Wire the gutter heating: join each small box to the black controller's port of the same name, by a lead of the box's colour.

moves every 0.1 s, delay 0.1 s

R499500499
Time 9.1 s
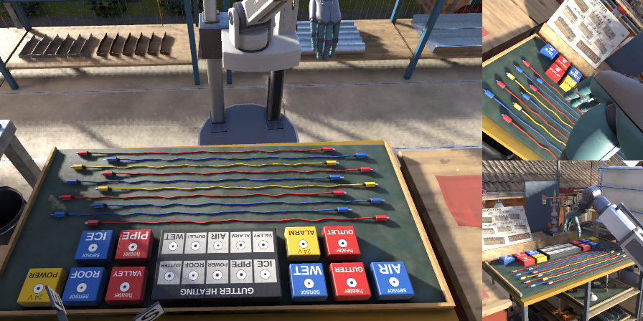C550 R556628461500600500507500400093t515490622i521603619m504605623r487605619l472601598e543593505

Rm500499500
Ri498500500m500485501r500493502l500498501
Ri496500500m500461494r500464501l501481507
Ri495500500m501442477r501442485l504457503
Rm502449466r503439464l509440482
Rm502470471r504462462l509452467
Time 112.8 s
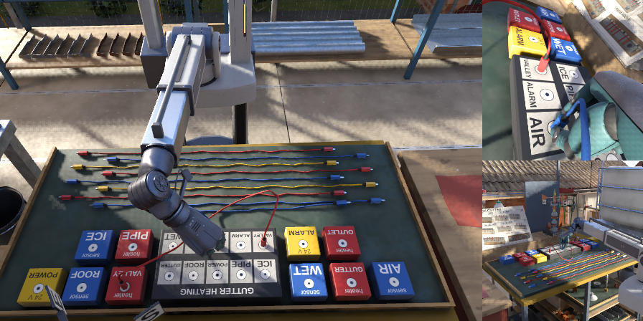C550 R483696348516598513578496438000t515543620i517564623m507532570r492529564l483531557e451651380

R501511500501518501500
R501511500500517501500
R500511500500510501500
hold
hold
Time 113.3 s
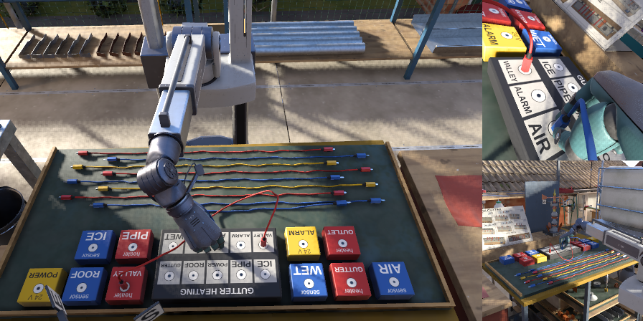C550 R483696348518598510563496422000t513543620i518564623m507532570r492529564l483531557e454651386

R500506499
R500501499
R500499499
R499497499500501500500
hold
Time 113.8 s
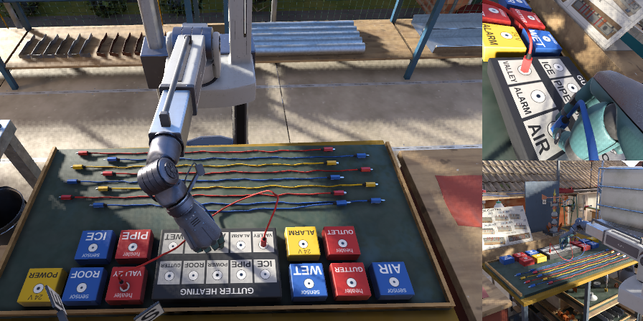C550 R483695348518598511563497422000t513543620i517564623m507532570r492529564l483531557e454650387

hold
R499499499t508532480
R499500499t505518490i502476492m500500503r499500502l500500502
Rt503489501i499504500m500502507r499500503l500500506
Rt503466502i499524500m500502512r499501510l500501511
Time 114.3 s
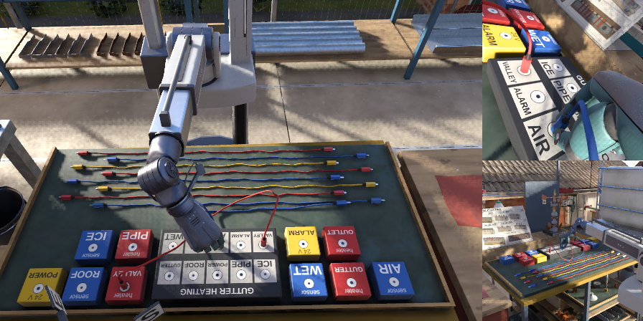C550 R484695348518598510562497422000t513540620i515564622m507533573r492529566l482531559e454650387

R496496498t503463501i500528499m500503513r500501507l500501508
R493491496t501471500
R490485493t500488499i500508499m500502505r500501503l500501502
R487480491t500498500i500501500l500501502
R485477489i500499500r500501503l500501502
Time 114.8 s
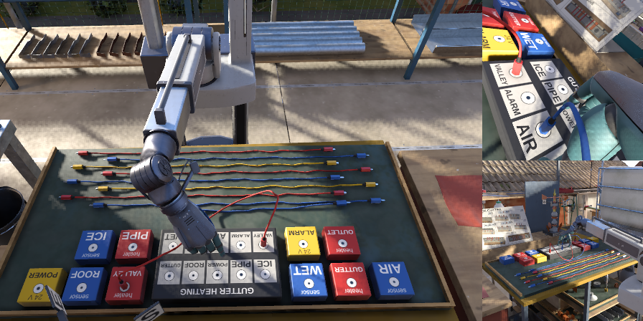C550 R479689345518598510562497422044t515504622i515591622m507536586r492531576l482532567e450645384

R483475488l500501502
R482474487l500500503
R483474487
R483475488
R484477489
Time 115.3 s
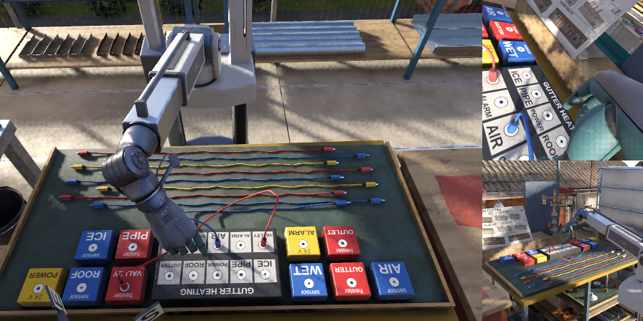C550 R470675339518598510562497422043t516505622i515590622m507536586r492531578l482532570e442632377

R487480491
R490484493
R494491495
R497497498
hold
